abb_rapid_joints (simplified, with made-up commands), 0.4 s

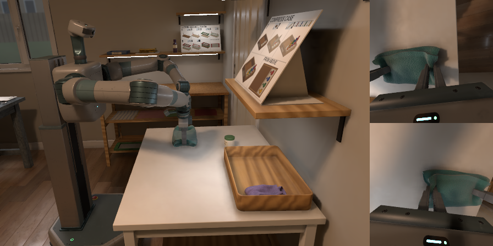R joints 96 33 -111 104 -84 58 -111, 587 -93 18, 0 25 -97, 1 97 25, 11. L joints 97 33 -113 105 97 -57 67, 587 101 18, 0 -25 -97, 0 97 -25, 15. Torso joints 633. Base. Camera 613 -1418 594, -1 94 -33, 100 0 -3
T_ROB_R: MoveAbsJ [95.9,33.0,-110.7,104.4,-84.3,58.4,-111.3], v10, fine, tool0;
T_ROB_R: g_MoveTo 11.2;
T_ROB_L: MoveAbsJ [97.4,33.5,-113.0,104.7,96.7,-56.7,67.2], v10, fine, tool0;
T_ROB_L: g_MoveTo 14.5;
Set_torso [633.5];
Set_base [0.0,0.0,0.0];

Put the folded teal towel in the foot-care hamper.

T_ROB_R: MoveAbsJ [98.4,32.2,-111.2,106.5,-87.2,59.4,-107.0], v30, fine, tool0;
T_ROB_R: g_MoveTo 6.6;
T_ROB_L: MoveAbsJ [100.4,32.6,-114.0,106.8,94.1,-57.4,71.1], v30, fine, tool0;
T_ROB_L: g_MoveTo 9.6;
Set_base [0.0,0.1,0.0];
